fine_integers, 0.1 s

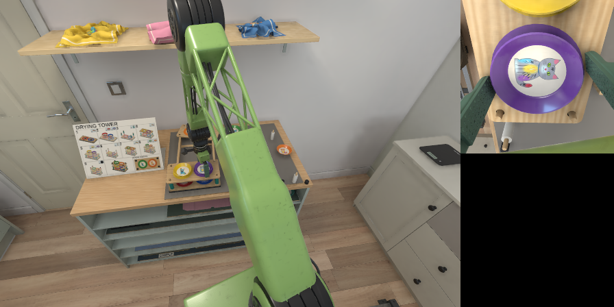R 749 1 107, 0 0 -100, 100 2 0, 104. Base. Camera 16 162 921, 66 -28 -69, -39 -92 0
74886,85,10678,-21962,-22432,33,10400,0,0,0

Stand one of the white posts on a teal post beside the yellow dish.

74884,85,11078,-21964,-22436,23,10400,-6,-6,3
